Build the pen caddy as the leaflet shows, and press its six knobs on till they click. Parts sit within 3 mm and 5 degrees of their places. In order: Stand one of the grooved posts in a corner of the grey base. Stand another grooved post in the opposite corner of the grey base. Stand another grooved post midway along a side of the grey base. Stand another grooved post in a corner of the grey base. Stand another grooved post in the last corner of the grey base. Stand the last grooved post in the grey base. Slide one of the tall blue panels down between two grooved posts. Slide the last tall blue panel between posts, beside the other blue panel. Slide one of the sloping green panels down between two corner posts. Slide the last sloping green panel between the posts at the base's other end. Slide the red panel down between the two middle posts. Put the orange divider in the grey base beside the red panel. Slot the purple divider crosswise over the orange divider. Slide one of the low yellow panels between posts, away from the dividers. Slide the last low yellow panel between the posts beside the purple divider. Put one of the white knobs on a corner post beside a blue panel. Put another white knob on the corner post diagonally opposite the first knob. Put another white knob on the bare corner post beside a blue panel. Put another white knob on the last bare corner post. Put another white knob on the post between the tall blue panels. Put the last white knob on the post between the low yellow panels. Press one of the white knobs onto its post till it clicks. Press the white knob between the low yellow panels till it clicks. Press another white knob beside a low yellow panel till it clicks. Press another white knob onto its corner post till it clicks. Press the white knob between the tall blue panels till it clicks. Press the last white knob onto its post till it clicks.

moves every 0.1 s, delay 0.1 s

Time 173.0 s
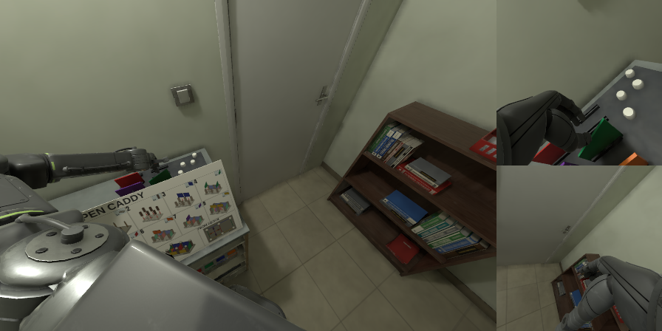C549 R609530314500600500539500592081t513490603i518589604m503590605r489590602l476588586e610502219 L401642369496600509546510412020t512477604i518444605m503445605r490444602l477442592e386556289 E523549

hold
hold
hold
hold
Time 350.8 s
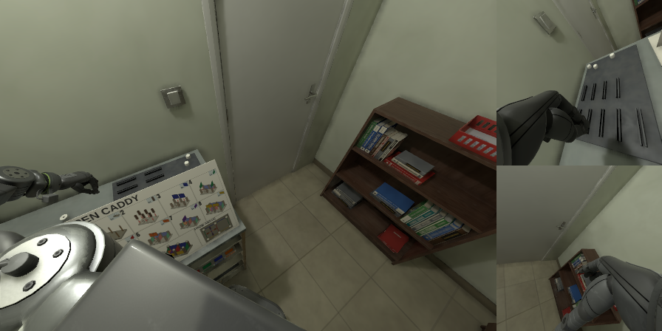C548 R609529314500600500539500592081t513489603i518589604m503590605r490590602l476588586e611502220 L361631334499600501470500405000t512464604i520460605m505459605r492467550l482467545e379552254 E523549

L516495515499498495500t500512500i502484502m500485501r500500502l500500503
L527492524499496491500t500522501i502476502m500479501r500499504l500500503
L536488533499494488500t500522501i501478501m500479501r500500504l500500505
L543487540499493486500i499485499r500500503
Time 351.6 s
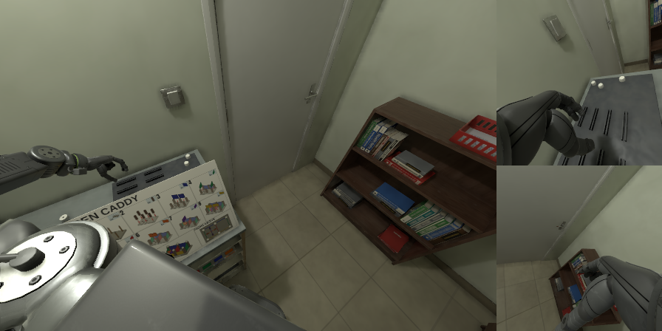C548 R609529314500600500539500592081t513489603i518589604m503590605r490590602l476588586e610502219 L380626352520598499480503402040t512487605i521435606m505435606r492466554l482467550e379551265 E523549

L550485545499492483500
L549485545499492484500
L550485546499492484500
L550485546499492484500
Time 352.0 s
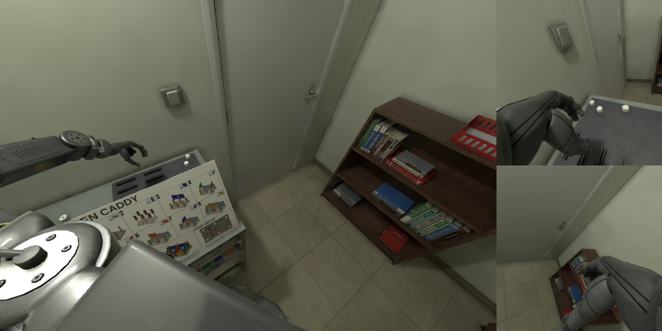C548 R609529314500600500539500592081t513489603i518589604m503590605r490590602l476588586e610502219 L396622367538592500490504401038t512486605i520436605m505435605r492466555l482467550e382553276 E523549

L550486546499492484500
L550486546499492484500
L550486545499492484500
L548486543499492484500
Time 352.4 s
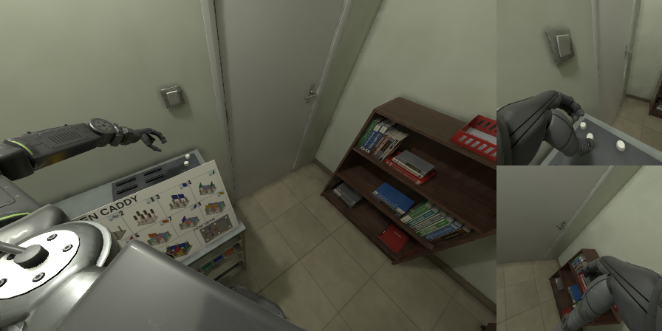C549 R609529314500600500539500592081t513489603i518589604m503590605r490590602l476588586e610502219 L413617383554584502499503400038t512486605i520435605m505435605r492466555l482467550e386555289 E523549

L545487540499493485500
L537489533500494488500
L528492524500496491500
L517495514
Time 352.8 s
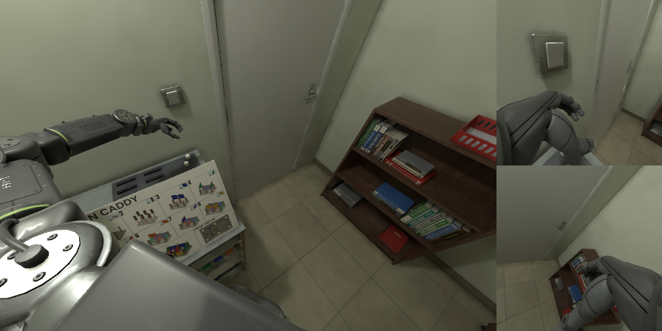C549 R609529314500600500539500592081t513489603i518589604m503590605r490590602l476588586e610502218 L428613396567574505507500400038t512486605i520435605m505435605r492466555l482467550e393558300 E523549

hold
L502498500500499499500
hold
hold
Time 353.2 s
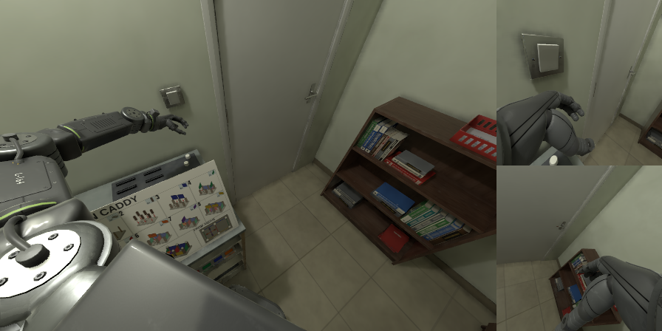C549 R609529313500600500539500592081t513489603i518589604m503590605r490590602l476588586e610502218 L432612400570571507509500400038t512486605i520435605m505435605r492466555l482467550e396559303 E523549

hold
L501499499 B496503505
B487511518
B476521536
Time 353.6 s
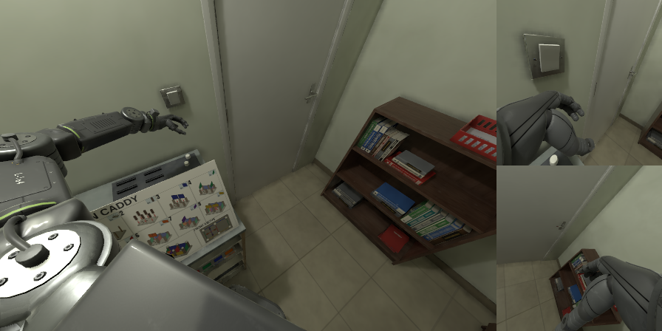C549 R609529314500600500539500592081t513489603i518589604m503590605r490590602l476588586e609502218 L432612400570571507510500400038t512486605i520435605m505435605r492466555l482467550e395559303 E523549

B466529551
B460533558
B461532557
B469526547
